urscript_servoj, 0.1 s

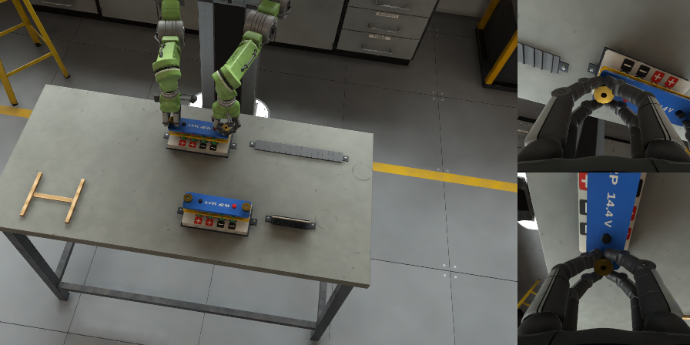R joints -13 11 47 60 104 165 109, 552 -91 105, 0 0 -100, 99 14 0, 1, tips 18 -9 147, 18 8 146, -18 10 146, -18 -9 146. L joints -12 0 86 17 133 130 -106, 549 100 104, 0 0 -100, 33 -94 0, 0, tips 19 6 145, 18 -7 145, -18 -7 145, -18 8 145. Torso joints 739. Base. Camera 1629 290 1548, -54 -3 -84, -15 99 6
servoj([-0.2248, 0.1990, 0.8275, 1.0401, 1.8212, 2.8834, 1.9027]) # right
rq_move(253) # right
set_thumb([0.018, -0.009, 0.147]) # right
set_index([0.018, 0.008, 0.146]) # right
set_middle([-0.018, 0.010, 0.146]) # right
set_ring([-0.018, -0.009, 0.146]) # right
servoj([-0.2054, 0.0030, 1.4978, 0.3031, 2.3237, 2.2638, -1.8479]) # left
rq_move(255) # left
set_thumb([0.019, 0.006, 0.145]) # left
set_index([0.018, -0.007, 0.145]) # left
set_middle([-0.018, -0.007, 0.145]) # left
set_ring([-0.018, 0.008, 0.145]) # left
set_torso([0.739])
set_base([0.000, 0.000, 0.0000])

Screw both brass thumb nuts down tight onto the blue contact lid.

servoj([-0.2240, 0.1979, 0.8245, 1.0488, 1.8150, 2.8981, 2.3719]) # right
rq_move(254) # right
set_thumb([0.018, -0.008, 0.146]) # right
set_middle([-0.018, 0.009, 0.145]) # right
set_ring([-0.018, -0.007, 0.146]) # right
servoj([-0.2059, 0.0047, 1.4990, 0.3042, 2.3173, 2.2723, -2.3326]) # left
set_thumb([0.018, 0.002, 0.143]) # left
set_index([0.018, 0.001, 0.142]) # left
set_middle([-0.018, -0.001, 0.142]) # left
set_ring([-0.018, 0.001, 0.142]) # left
